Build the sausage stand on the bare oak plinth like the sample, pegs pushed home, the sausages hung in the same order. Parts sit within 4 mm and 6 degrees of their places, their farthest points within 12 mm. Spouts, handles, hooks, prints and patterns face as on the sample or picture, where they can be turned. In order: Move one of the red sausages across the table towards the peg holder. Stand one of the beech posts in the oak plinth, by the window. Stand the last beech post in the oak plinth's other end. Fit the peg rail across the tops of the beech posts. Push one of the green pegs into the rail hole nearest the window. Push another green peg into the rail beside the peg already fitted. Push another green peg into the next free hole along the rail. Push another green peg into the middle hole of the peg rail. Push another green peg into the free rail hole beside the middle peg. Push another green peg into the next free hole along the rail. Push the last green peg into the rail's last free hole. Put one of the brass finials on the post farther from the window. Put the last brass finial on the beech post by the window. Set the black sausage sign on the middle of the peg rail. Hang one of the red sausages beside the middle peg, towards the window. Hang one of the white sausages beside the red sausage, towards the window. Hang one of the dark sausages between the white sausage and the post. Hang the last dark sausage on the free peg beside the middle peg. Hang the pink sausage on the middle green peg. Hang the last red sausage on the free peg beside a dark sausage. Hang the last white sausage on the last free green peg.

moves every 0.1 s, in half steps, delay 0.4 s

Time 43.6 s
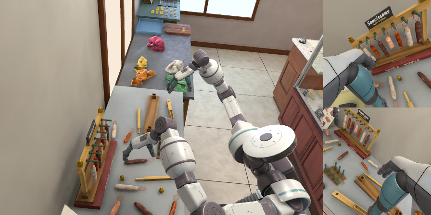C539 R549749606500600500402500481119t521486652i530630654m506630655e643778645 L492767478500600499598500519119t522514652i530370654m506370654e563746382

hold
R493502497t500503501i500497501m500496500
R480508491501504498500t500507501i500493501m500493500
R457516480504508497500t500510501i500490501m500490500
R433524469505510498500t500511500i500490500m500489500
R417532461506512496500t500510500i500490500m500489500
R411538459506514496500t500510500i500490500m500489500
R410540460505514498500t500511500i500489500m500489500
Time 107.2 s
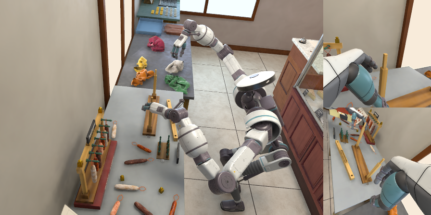C539 R554748726501600500426500433037t522529653i530587655m506586654e660756772 L510773580484577562595530488110t521508653i530378655m505378655e605798463

L472458540467498520500
L463456551467498518500
L459460556470498517500
L465484546476500513500
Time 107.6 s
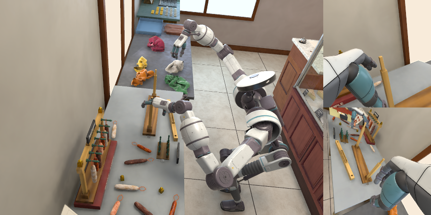C539 R554748726500600500426500433037t522529653i530587655m506586654e660756772 L509769581471586542591539484119t521513652i530371654m505370655e600791466

L478514529485500508500
L490542513e499514502
L496554503499500502500
L501548498
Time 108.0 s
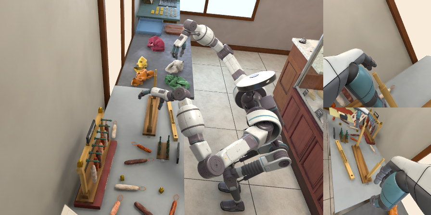C539 R553748727501600500426500433037t522529653i530587655m506586654e660756772 L501760589459589521585546475119t521513652i530370654m505370655e588782479

L502534501
L500514500
L500506500
hold
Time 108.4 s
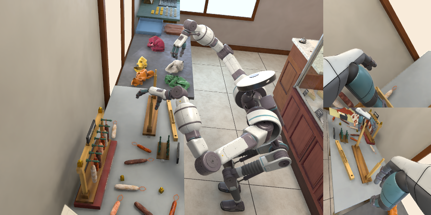C539 R553748726500600500426500433037t522529653i530587655m506586654e660756772 L498766593455588515584547472119t521513652i530370654m505370655e585783482

hold
hold
L499504502
L499508502
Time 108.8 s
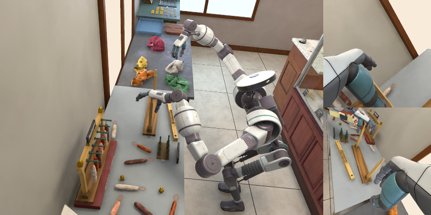C539 R553748727500600500426500433037t522529653i530587655m506586654e660756772 L498771593455588515584547472119t521513652i530370654m505370655e586786481

L499518502
L499524502
L497528501
L498528499
L497538501
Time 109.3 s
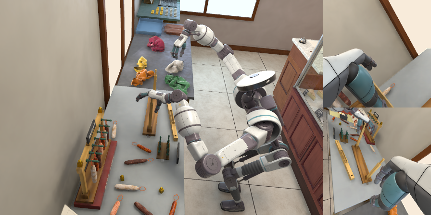C539 R554748727500600500426500433037t522529653i530587655m506586654e660756772 L498772593455588515584547472119t521513652i530370654m505370655e586786481

L493544501e506516492
L491550500
L489550499
L488548501
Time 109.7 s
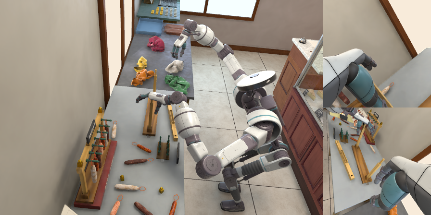C539 R554748726500600500426500433037t522529653i530587655m506586654e660756772 L498775593455588515584547472119t521513652i530370654m505370655e587789481

L488546501
L491540500
L491540500
hold
